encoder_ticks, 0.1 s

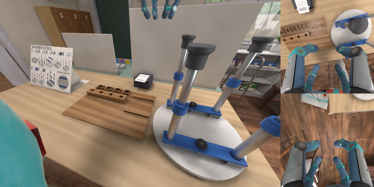R joints 53 106 -37 130 112 -91 73, 302 -400 1181, 1 0 -100, 87 -49 1, 46, tips 0 -30 123, 29 0 123, 0 29 123, -29 0 123. L joints 100 62 -83 98 -71 89 17, 466 232 1193, 1 1 -100, 78 -63 0, 57, tips 0 35 123, 35 0 123, 0 -35 123, -35 0 123. Torso joints 557. Base. Head 38 36. Camera 145 54 1167, 64 50 -59, 62 -79 0
2647,3254,1632,3522,3324,1016,2873,46,0,-30,123,29,0,123,0,29,123,-29,0,123,3191,2754,1109,3161,1235,3066,2240,57,0,35,123,35,0,123,0,-35,123,-35,0,123,557,0,0,2048,2480,2458

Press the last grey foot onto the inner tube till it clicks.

done
